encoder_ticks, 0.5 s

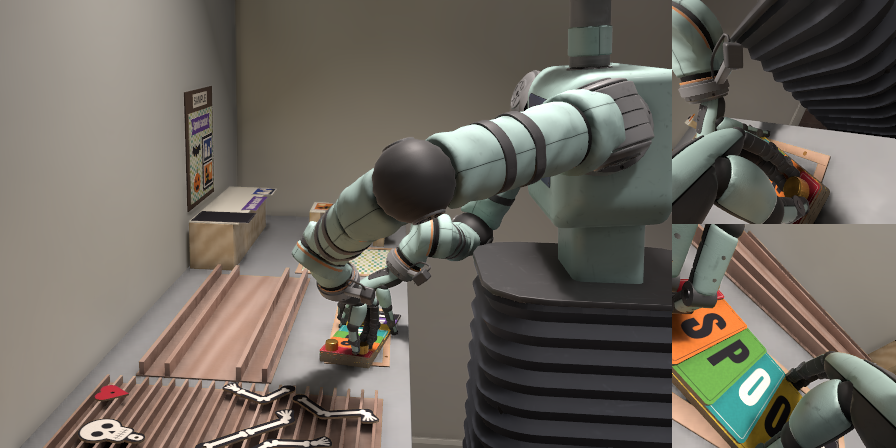R joints 25 15 -59 113 29 -123 115, 358 -21 8, 2 0 -100, 99 -16 2, 81, tips 13 -7 104, 18 87 105, 4 86 105. L joints 73 55 -95 103 130 -50 -64, 364 117 33, 1 0 -100, 46 89 0, 15, tips 13 -25 104, 21 -53 106, 6 -52 105. Torso joints 281. Base. Camera 317 1202 505, 8 -97 -25, -100 -9 2
2328,2215,1379,3335,2383,649,3361,81,13,-7,104,18,87,105,4,86,105,2876,2669,967,3215,3531,1483,1318,15,13,-25,104,21,-53,106,6,-52,105,281,0,0,2048

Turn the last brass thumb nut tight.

2330,2217,1376,3334,2382,654,3359,66,11,10,107,17,72,108,4,83,106,2941,2480,958,3036,3700,986,983,0,13,-29,103,19,-48,105,6,-50,104,280,0,0,2048
